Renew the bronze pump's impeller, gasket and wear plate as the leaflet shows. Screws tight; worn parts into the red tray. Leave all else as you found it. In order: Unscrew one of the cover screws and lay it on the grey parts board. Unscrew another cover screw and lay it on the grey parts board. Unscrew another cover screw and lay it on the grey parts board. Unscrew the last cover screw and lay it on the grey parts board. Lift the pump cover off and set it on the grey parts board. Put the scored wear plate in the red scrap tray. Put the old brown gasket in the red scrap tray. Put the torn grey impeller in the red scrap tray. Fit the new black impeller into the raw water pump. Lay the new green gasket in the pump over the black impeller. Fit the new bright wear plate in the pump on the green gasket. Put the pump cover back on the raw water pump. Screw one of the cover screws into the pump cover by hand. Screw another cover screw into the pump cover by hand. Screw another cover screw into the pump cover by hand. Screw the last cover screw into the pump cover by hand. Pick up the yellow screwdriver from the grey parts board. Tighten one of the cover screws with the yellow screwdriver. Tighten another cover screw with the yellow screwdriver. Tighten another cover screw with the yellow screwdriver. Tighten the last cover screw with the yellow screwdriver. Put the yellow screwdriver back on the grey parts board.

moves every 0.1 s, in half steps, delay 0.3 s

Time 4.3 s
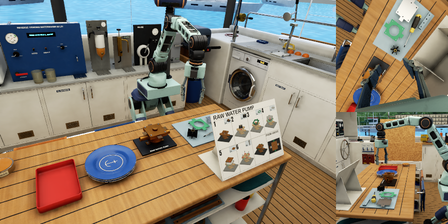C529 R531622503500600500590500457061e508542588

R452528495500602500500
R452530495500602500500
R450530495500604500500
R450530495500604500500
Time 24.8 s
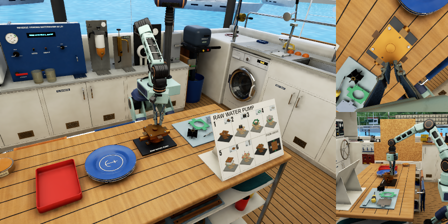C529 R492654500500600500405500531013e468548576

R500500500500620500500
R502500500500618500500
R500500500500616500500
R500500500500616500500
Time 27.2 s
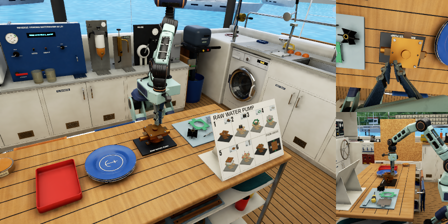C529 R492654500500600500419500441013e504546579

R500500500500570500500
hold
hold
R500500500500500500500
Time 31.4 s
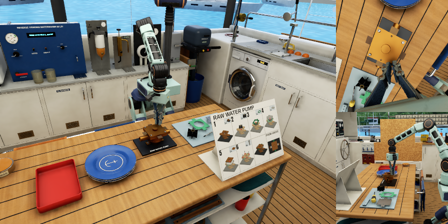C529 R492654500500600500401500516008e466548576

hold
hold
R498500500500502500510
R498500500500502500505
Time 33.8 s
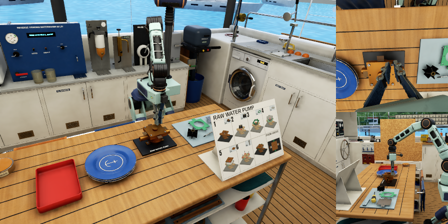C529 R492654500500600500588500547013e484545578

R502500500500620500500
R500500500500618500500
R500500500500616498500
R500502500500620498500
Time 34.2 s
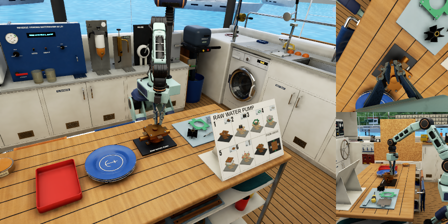C529 R492654500500600500592500461013e490544579

R500500500500618500500
R500500500500620500500
R500500500500616500500
R500502500500618500500
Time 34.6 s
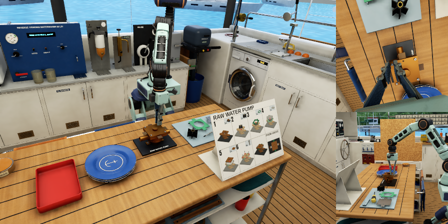C529 R492654500500600500527500404013e495545579

R500502500500618500500
R500500500500618500500e522504499
R500500500500618500500
R500502500500620500500
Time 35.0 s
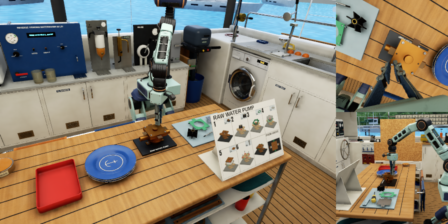C529 R492654500500600500443500418013e501546579

R502504502500610500500e542514497
R500502502500568500500
R500500500500524500500
hold
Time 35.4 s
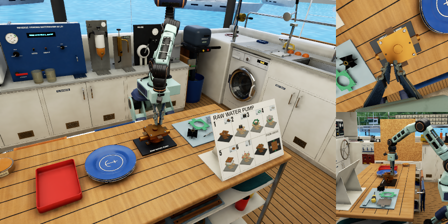C529 R492654500500600500400500492013e508548579

hold
R500500500500498500487
hold
hold
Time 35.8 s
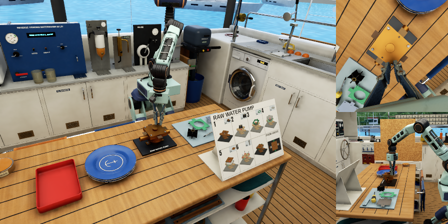C529 R492654500500600500401500513013e509548578

hold
R500500500500492500500
R500500500500452500500
R500500500500406500500
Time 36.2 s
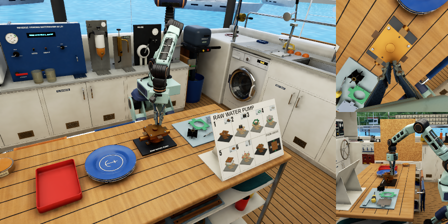C529 R492654500500600500401500512008e509548578

R500498500500386500500
R500498500500380500500
R500498500500380500500
R500498500500382500500
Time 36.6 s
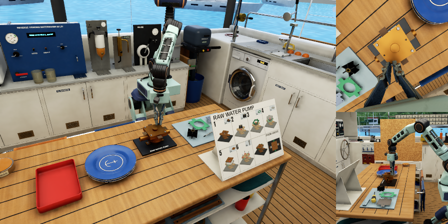C529 R492654500500600500406500466008e505547579

R500498500500382500500
R502498500500382500500
R502498500500382500500
R502498500500384500500
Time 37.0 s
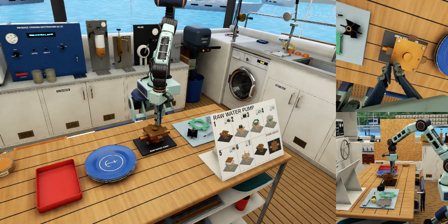C529 R492654500500600500467500406008e499545579

R500498502500380500500
R500498502500380500500
R500498502500380500500
R500498502500380500500
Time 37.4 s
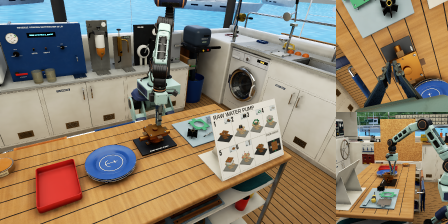C529 R492654500500600500552500415008e493544579

R500498502502382502500
R500498502502382502500
R500498502500380500500
R500498502500382500500
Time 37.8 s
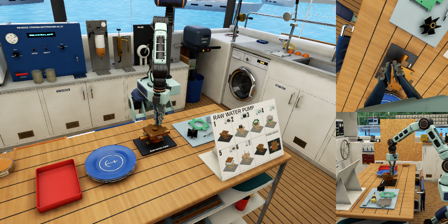C529 R492654500500600499599500487008e488544578

R498498502500382500500
R498498502500382502500
R498498502500382502500
R498498500500382502500
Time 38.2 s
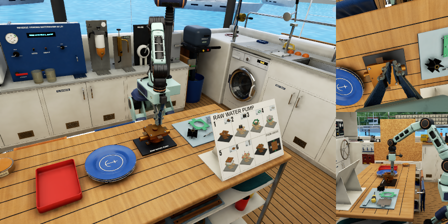C529 R492654500500600500572500569008e483545578

R498498500500382500500
R498498500500382500500
R498498500500380502500
R498498500500382502500
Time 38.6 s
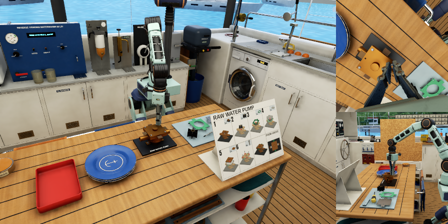C529 R492654500500600500492500600008e477545578

R498498500500382500500e464510496
R498498500500382500500
R498498500500382500500
R498498500500390500500e462514494
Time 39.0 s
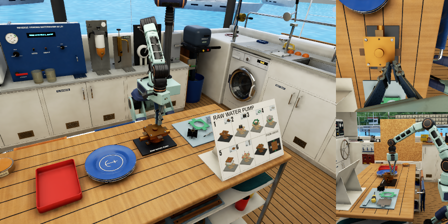C529 R492654500499600500417500556008e471547577

R498498498500432500500
R498498498500476500500
hold
hold
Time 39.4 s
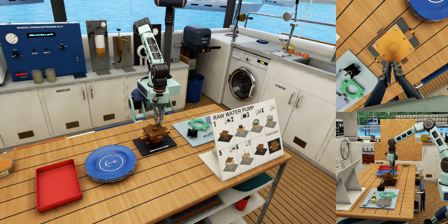C529 R492654500500600500402500478008e464550576

R500498500498502500510
R500498500498502500505
hold
R502500500
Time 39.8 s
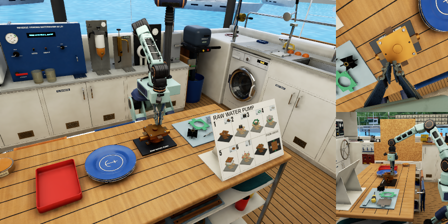C529 R492654500500600500404500473008e464550576

R502500500500508500500
R500500500502550500500
R500500500502592500500
R500498500500612500500
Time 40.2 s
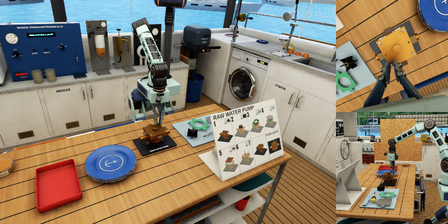C529 R492654500500600499403500474013e464549576

R500498500498618500500
R500498500500618500500
R502500500500616498500
R500500500500618500500
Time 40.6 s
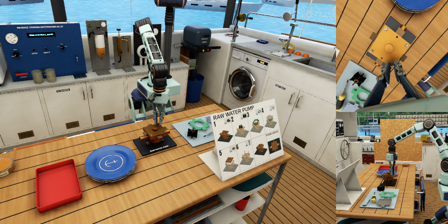C529 R492654500500600500409500541013e470547577

R500500502500616500500
R500500500500616500500
R500500500500616500500
R500500500500616500500
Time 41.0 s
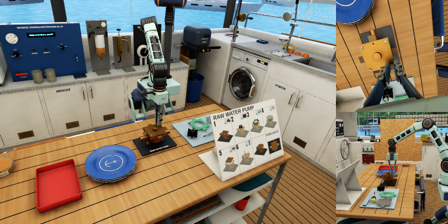C529 R492654500500600500473500596013e477545578

R500500500500616498500e518500501
R500500500500618498500
R500500500500616500500
R502500500500616500500
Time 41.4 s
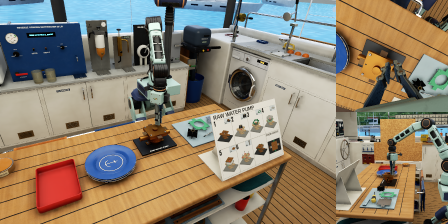C529 R492654500500600500557500582013e482545578

R500500500500616500500
R498500500500618498500
R500500500500618498500
R500500500500616500500
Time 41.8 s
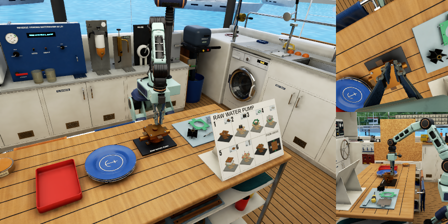C529 R492654500500600500600500510013e488544579

R502502500502616500500
R500500500500616500500
R500500500500616500500
R500500500500618500500
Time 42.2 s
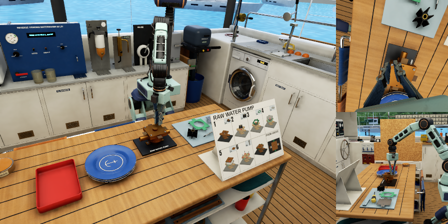C529 R492654500500600500571500429013e493545579

R500502500500616500500
R500500500500616500500
R500500500500618500500e520502501
R500500500500616500500
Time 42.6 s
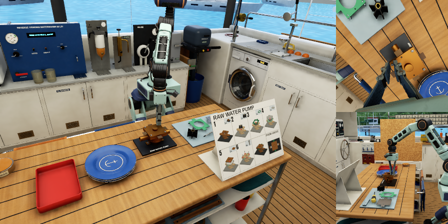C529 R492654500500600500491500400013e499545579

R500502500500616500500
R500502500500616500500
R500502500500608500500
R500500500500570500500
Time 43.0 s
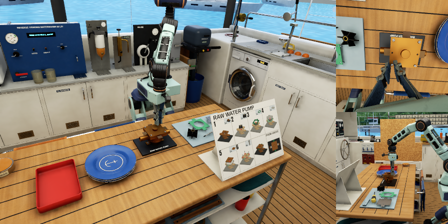C529 R492654500500600500418500443013e504546579

R500500500500524500500
hold
hold
R500500500500500500487
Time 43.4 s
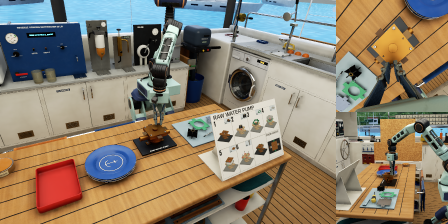C529 R492654500500600500400500503013e508548578

hold
hold
hold
hold
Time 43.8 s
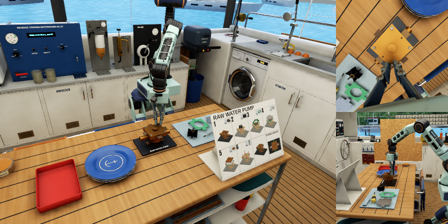C529 R492654500500600500400500504009e508548578

hold
hold
hold
R500500500500450500500
R500500500500402500500
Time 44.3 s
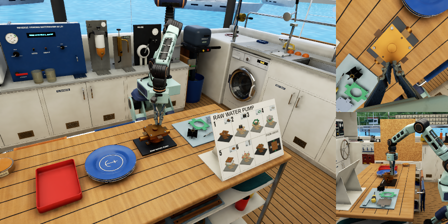C529 R492654500500600500400500504008e508548578

R500500500500384500500
R500500500498382500500
R500500500498384500500
R500498500500382500500
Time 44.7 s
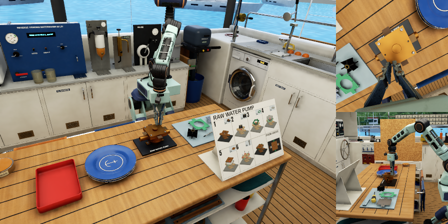C529 R492654500500600500409500458008e504547578

R500498500500384500500
R500498500500384500500
R500498500500384500500
R500498500500384500500
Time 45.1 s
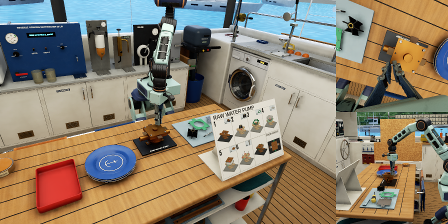C529 R492654500500600500474500403008e498545579

R500498500500382500500
R500498500500382502500
R500498500500384502500
R500498500500384500500
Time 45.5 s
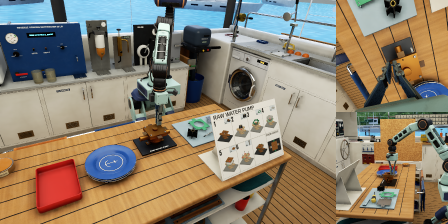C529 R492654500500600500557500418008e493545579

R500498500500382500500
R500498500500384500500
R500498500500384500500e468502498
R500498500500382500500
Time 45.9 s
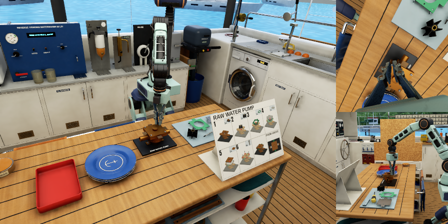C529 R492654500500600500600500493008e488544579

R500498500500384500500
R500498500500384502500
R500496500500384502500
R498496500500382500500
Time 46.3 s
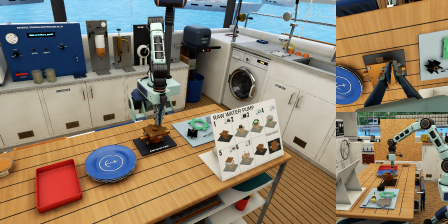C529 R492654500500600500570500572008e481545578

R498496500500384500500
R498496500500382500500
R498496500500382500500
R500500500500382500500
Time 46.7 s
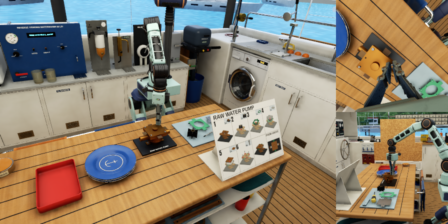C529 R492654500500600500490500599008e476546577

R500502500500384500500
R500502500500384500500
R500500500500382500500e462512496
R500500500500392500500e456516495
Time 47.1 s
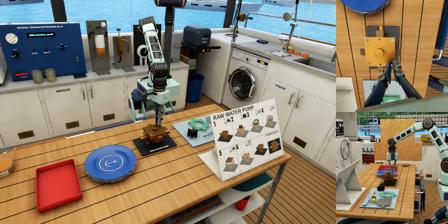C529 R492653500500600500417500556008e470547577

R500496500500434500500e464514498
R500494500500476500500
R500496500
hold
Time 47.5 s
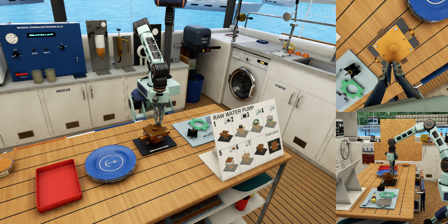C529 R492653500500600500402500478008e462550576

hold
R500490500e490500503
R500476500e486500507
R502464502500504500500e489498509
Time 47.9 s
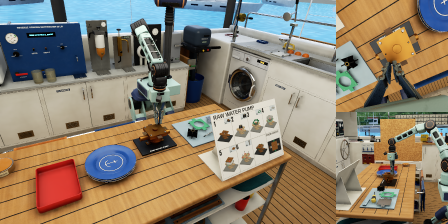C529 R492653500500600500404500474008e462550576

R510460503500512500500e499494510
R528476506500538500500e520488505
R553494509500566500500
R573506511502586500500
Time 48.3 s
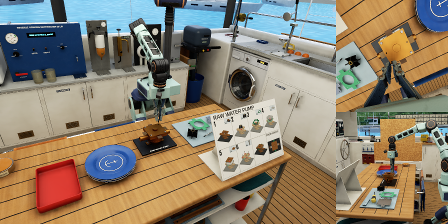C529 R492646500500600500403500478008e460550578

R579510513500598500500e566486498
R581510513500602498500
R583510515500604498500
R581510515500604500500
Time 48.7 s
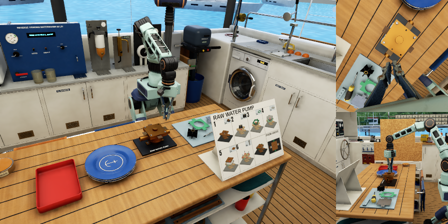C529 R506646502499600500407499536008e471547577

R581510515500604500500
R583510513500604498500
R583512513500604498500
R581512515500604498500
